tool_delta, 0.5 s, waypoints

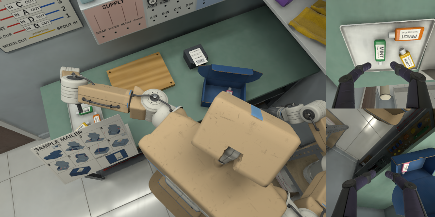R 471 1017 372, -7 94 34, -91 -20 35, 20, tips 0 -19 146, 0 18 146. L -515 1078 462, -20 98 -7, 31 0 -95, 44, tips 0 31 146, 0 -30 146. Base. Camera 1173, -4 93 38, 100 4 0

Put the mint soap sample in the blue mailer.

R500500500500500500501t500500500i500500500 L512498571501500502499t500500500i500501500 B500500500
